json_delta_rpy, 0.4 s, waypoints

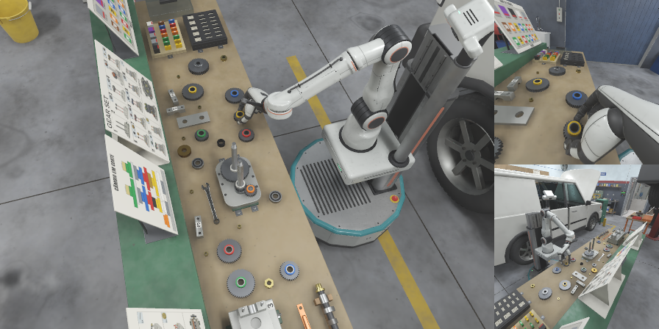R 563 -154 841, 45 -13 -88, -29 -96 0, 25, tips 23 34 176, 22 99 178, 9 61 97, -14 58 86, -30 57 78. Base. Camera 824 801 2060, -15 -50 -85, -96 28 1

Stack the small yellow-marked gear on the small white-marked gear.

{"arm": {"position": {"x": -7.0, "y": 35.6, "z": 45.3}, "rotation": {"roll": -0.4, "pitch": 0.3, "yaw": -0.1}, "grip": 0.08, "thumb": {"thumb_x": 0.1, "thumb_y": 16.5, "thumb_z": -3.9}, "index": {"index_x": 1.8, "index_y": -15.5, "index_z": -3.6}, "middle": {"middle_x": 0.0, "middle_y": 1.3, "middle_z": -6.1}, "ring": {"ring_x": 0.1, "ring_y": 1.4, "ring_z": -6.0}, "little": {"little_x": -0.5, "little_y": 1.7, "little_z": -4.7}}, "base": {"forward": -0.2, "left": 0.0, "turn_left": 0.0}}
